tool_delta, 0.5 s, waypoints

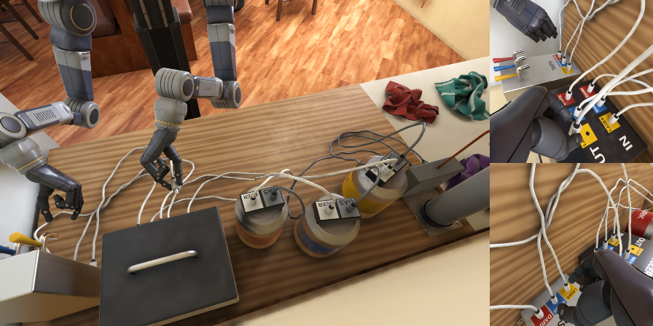R -470 609 209, -9 59 -80, 85 47 25, 21, tips 15 22 124, 15 72 125, 7 43 74, -10 41 66, -21 39 59. L -176 546 273, 41 65 -64, 90 -19 39, 3, tips 14 -34 124, 16 -59 125, 7 -45 62, -10 -43 56, -22 -41 51. Base. Camera 736, 0 85 52, 100 0 0

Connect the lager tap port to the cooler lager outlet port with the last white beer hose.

R500500500t501499500i500499500m500500500r500500500l501500499 L480485529510499512497t504478492i504522491m500500501r499499499l500500500
